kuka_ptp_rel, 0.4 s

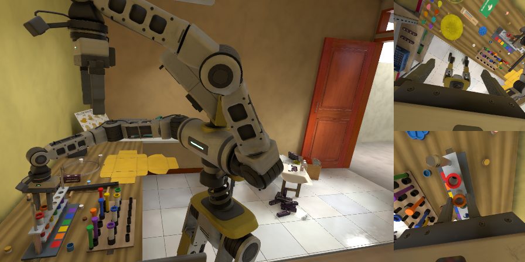R joints 80 40 -92 55 88 -79 -51, 568 -349 144, 1 -1 -100, 92 -40 2, 29. L joints 150 -1 -137 44 -21 111 -149, 439 78 612, 0 0 -100, 0 -100 0, 110. Torso joints 462. Base. Camera 517 573 693, -55 -79 -27, -83 56 7

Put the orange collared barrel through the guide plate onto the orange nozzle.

R: PTP_REL {A1 -1.53, A2 -2.44, A3 -2.31, A4 -4.88, A5 1.95, A6 3.07, A7 -2.40}
R: GRIP(19.4)
L: PTP_REL {A1 -1.70, A2 -1.43, A3 -0.16, A4 -3.49, A5 -0.21, A6 1.46, A7 -0.64}
SET_torso({t1 -1.7})
